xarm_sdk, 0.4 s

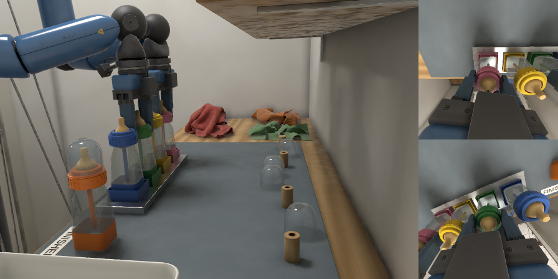R 407 -42 147, 0 0 -100, -20 -98 0, 56. L 407 126 146, 0 0 -100, -20 -98 0, 56. Base. Camera 700 -765 306, -18 95 -24, 98 17 -5
right.set_servo_cartesian([406.5, -41.8, 147.2, -180.0, -0.1, -11.7])
right.set_gripper_position(502)
left.set_servo_cartesian([407.0, 126.2, 146.3, 180.0, -0.1, -11.3])
left.set_gripper_position(505)
base.move(0.0, 0.0, 0.0)

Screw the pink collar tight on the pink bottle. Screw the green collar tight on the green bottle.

right.set_servo_cartesian([406.2, -41.9, 146.9, -180.0, 0.0, -20.2])
right.set_gripper_position(466)
left.set_servo_cartesian([406.6, 126.1, 145.9, 180.0, -0.1, -20.2])
left.set_gripper_position(462)
base.move(0.0, -0.1, 0.0)
